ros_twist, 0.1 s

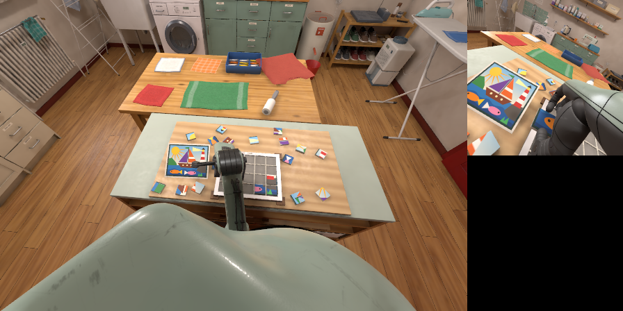R 307 383 111, -12 13 -98, 72 69 0, 25, tips 23 26 129, 23 85 131, 8 54 76, -13 51 67. Base. Head 46 55. Camera 80 52 757, 39 41 -82, 72 -69 0

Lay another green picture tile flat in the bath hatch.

twist: {linear: {x: -0.058, y: -0.158, z: -0.139}, angular: {x: 0.00, y: 0.01, z: -0.16}}
gripper: {position: 0.009}
thumb: {thumb_x: 0.000, thumb_y: 0.000, thumb_z: 0.000}
index: {index_x: 0.000, index_y: 0.000, index_z: 0.000}
middle: {middle_x: 0.000, middle_y: 0.000, middle_z: 0.000}
ring: {ring_x: 0.000, ring_y: 0.000, ring_z: 0.000}
cmd_vel: {linear: {x: 0.000, y: 0.000}, angular: {z: 0.00}}
head: {pan: 0.00, tilt: 0.00}
